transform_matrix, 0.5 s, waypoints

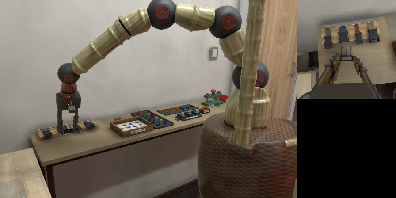R 657 426 72, 35 -10 -93, -34 -94 -2, 44. Base. Camera -276 929 487, 64 -72 -27, -74 -67 1
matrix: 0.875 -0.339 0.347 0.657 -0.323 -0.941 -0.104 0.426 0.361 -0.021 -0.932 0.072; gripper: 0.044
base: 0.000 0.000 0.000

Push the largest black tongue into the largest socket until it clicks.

matrix: 0.907 -0.262 0.330 0.667 -0.248 -0.965 -0.085 0.428 0.341 -0.005 -0.940 0.047; gripper: 0.035
